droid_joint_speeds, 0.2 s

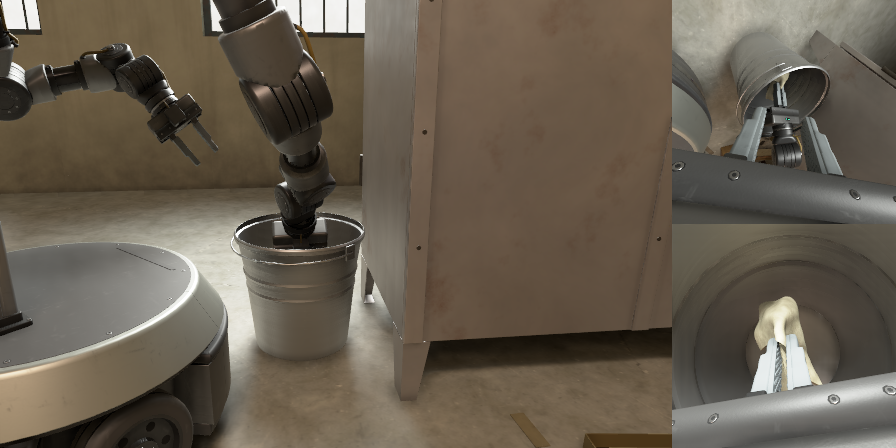R joints 22 14 -59 55 -17 -23 -152, 486 -104 174, 37 34 -87, 72 -70 3, 7. L joints 7 24 -24 114 -65 -45 -13, 411 109 407, 34 -53 -78, 79 -30 54, 40. Torso joints 402. Camera -268 -805 576, 75 60 -29, 62 -78 0

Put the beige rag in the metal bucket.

[0.01, -0.01, -0.02, -0.03, -0.01, 0.03, -0.02, 0.57, 0.00, 0.00, 0.00, 0.00, 0.00, 0.00, 0.00, 0.64, 0.000]
